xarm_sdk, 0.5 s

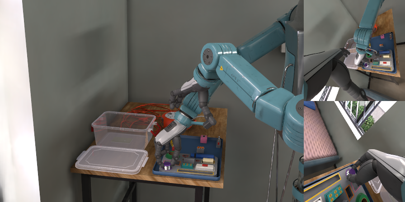R 489 133 35, -1 -1 -100, 87 49 -1, 10, tips 17 30 124, 15 65 125, 7 45 62. L 405 216 225, 0 0 -100, -71 71 0, 96, tips 15 36 106, 21 -129 107, 4 -130 108. Base. Camera 320 1250 598, 18 -94 -30, -98 -20 1
right.set_servo_cartesian([488.9, 132.9, 35.4, -179.1, 0.0, 119.4])
right.set_gripper_position(87)
right.move_thumb(16.6, 29.9, 123.8)
right.move_index(15.4, 64.6, 124.5)
right.move_middle(6.6, 44.8, 62.4)
left.set_servo_cartesian([405.2, 215.9, 224.7, -179.8, 0.1, -135.0])
left.set_gripper_position(850)
left.move_thumb(15.0, 36.3, 105.9)
left.move_index(21.1, -129.4, 107.1)
left.move_middle(4.0, -130.5, 108.0)
base.move(0.0, 0.0, 0.0)

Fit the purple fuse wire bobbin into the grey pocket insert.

right.set_servo_cartesian([486.5, 132.3, 32.9, -181.0, -0.1, 119.5])
right.set_gripper_position(0)
right.move_thumb(16.6, 44.0, 119.8)
right.move_index(17.4, 51.3, 120.3)
right.move_middle(6.6, 44.3, 63.1)
left.set_servo_cartesian([405.1, 216.3, 224.6, -179.9, 0.1, -135.0])
left.move_thumb(14.8, 36.7, 106.6)
left.move_middle(4.0, -130.5, 107.9)
